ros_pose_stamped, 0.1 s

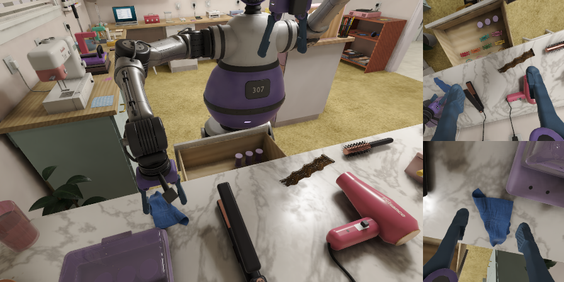R 616 -438 242, 0 0 -100, 5 -100 0, 78. L 439 -73 537, 0 0 -100, 0 100 0, 100. Camera 971 -383 694, -78 16 -61, 23 97 -3
right_pose: {position: {x: 0.6164, y: -0.4384, z: 0.2421}, orientation: {x: -1.000, y: -0.025, z: -0.002, w: 0.001}}
right_gripper: {position: 0.0783}
left_pose: {position: {x: 0.4394, y: -0.0725, z: 0.5374}, orientation: {x: -0.001, y: 1.000, z: 0.000, w: 0.000}}
left_gripper: {position: 0.1000}

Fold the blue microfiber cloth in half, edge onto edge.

right_pose: {position: {x: 0.6162, y: -0.4386, z: 0.2421}, orientation: {x: -1.000, y: -0.027, z: -0.002, w: 0.001}}
right_gripper: {position: 0.0809}
left_pose: {position: {x: 0.4393, y: -0.0725, z: 0.5372}, orientation: {x: -0.001, y: 1.000, z: 0.000, w: 0.000}}
